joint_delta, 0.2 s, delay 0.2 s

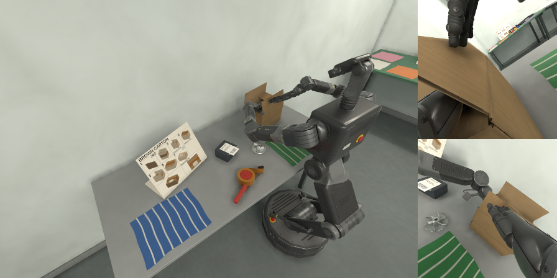R joints 62 44 -56 124 60 -79 50, 410 -85 1043, -9 19 -98, 91 41 -1, 31, tips 56 104 75, 27 144 97, 5 156 97, -18 146 96, -40 123 85. L joints 61 12 -63 54 111 -50 -68, 564 -76 925, 6 -43 -90, -13 89 -44, 30, tips 55 -104 75, 26 -143 97, 5 -154 99, -17 -145 97, -40 -121 88. Torso joints 349. Base. Camera -389 914 1876, 67 -33 -67, -50 -86 -8

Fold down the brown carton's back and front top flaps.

R502502501506507490508499t501499500i500500500m496498503r500499501l500500500 L496502502507501505499501t501501499i500501500m499500502r500501501l499498497
